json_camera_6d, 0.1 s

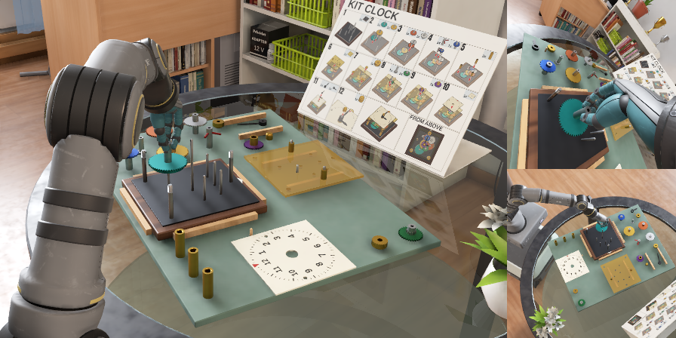R -151 -45 1130, -3 87 50, 32 -47 83, 5, tips 12 28 104, 20 47 105, 5 45 105. Base. Camera 649, 3 -87 -49
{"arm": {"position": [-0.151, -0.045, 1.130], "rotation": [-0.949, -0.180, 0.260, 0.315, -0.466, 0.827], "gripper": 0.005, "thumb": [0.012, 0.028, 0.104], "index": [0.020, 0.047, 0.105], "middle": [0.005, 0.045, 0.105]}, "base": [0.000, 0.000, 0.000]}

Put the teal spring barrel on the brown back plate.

{"arm": {"position": [-0.151, -0.032, 1.136], "rotation": [-0.949, -0.180, 0.260, 0.315, -0.465, 0.827], "gripper": 0.000, "thumb": [0.013, 0.038, 0.101], "index": [0.019, 0.042, 0.103], "middle": [0.005, 0.042, 0.104]}, "base": [0.000, 0.000, 0.000]}
